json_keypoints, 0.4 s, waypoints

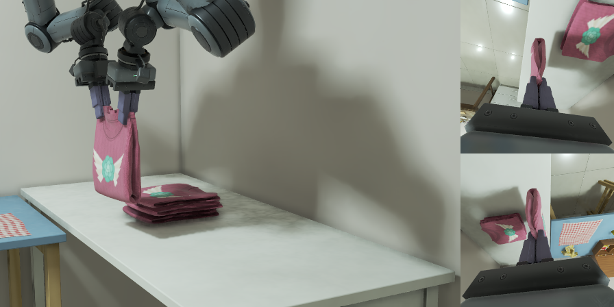R 161 -56 281, 0 32 -95, -100 -1 0, 6. L 159 72 282, 1 -33 -94, 100 1 1, 7. Base. Camera -498 -1520 437, 53 83 -15, 84 -54 0
{"right": {"points": [160.9, -95.1, 395.0, 174.2, -56.3, 281.5, 147.8, -56.6, 281.4]}, "left": {"points": [158.3, 111.2, 395.1, 172.7, 72.0, 281.8, 145.7, 71.8, 281.6]}, "base": [0.0, 0.0, 0.000]}

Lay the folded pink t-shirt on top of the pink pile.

{"right": {"points": [160.5, -95.5, 395.1, 172.8, -56.8, 281.5, 147.9, -57.0, 281.4]}, "left": {"points": [157.9, 110.9, 395.1, 171.2, 71.6, 281.7, 146.0, 71.5, 281.6]}, "base": [64.2, 67.4, 0.016]}
